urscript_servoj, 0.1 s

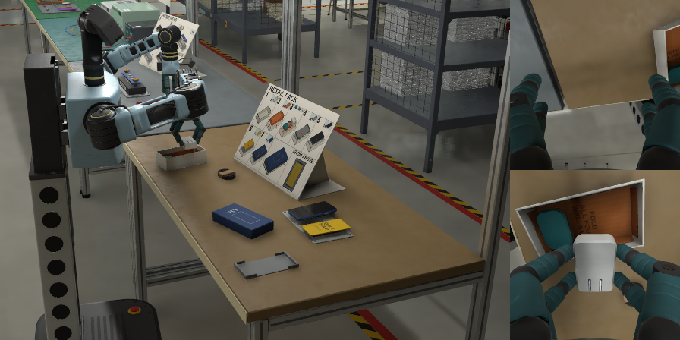R joints 101 -12 -93 79 102 -87 80, 356 151 98, -1 -1 -100, 98 17 -1, 39, tips 19 -28 131, 19 28 131, -19 28 130, -19 -28 131. L joints -38 87 66 123 104 -115 123, 330 387 197, 0 0 -100, 0 -100 0, 112, tips 19 66 131, 19 -66 131, -19 -66 131, -19 66 131. Torso joints 595. Base. Camera 41 -2232 962, 21 90 -38, 97 -22 1
servoj([1.7629, -0.2035, -1.6312, 1.3786, 1.7820, -1.5194, 1.3966]) # right
rq_move(165) # right
set_thumb([0.019, -0.028, 0.131]) # right
set_index([0.019, 0.028, 0.131]) # right
set_middle([-0.019, 0.028, 0.130]) # right
set_ring([-0.019, -0.028, 0.131]) # right
servoj([-0.6557, 1.5139, 1.1519, 2.1441, 1.8136, -2.0096, 2.1516]) # left
rq_move(0) # left
set_thumb([0.019, 0.066, 0.131]) # left
set_index([0.019, -0.066, 0.131]) # left
set_middle([-0.019, -0.066, 0.131]) # left
set_ring([-0.019, 0.066, 0.131]) # left
set_torso([0.595])
set_base([0.000, 0.000, 0.0000])

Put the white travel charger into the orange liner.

servoj([1.7230, -0.3266, -1.6403, 1.2317, 1.7421, -1.5029, 1.1879]) # right
rq_move(199) # right
set_thumb([0.019, -0.021, 0.129]) # right
set_index([0.019, 0.016, 0.128]) # right
set_middle([-0.019, 0.017, 0.128]) # right
set_ring([-0.019, -0.016, 0.128]) # right
servoj([-0.6556, 1.5155, 1.1519, 2.1444, 1.8159, -2.0081, 2.1540]) # left
set_base([0.000, 0.000, -0.0006])
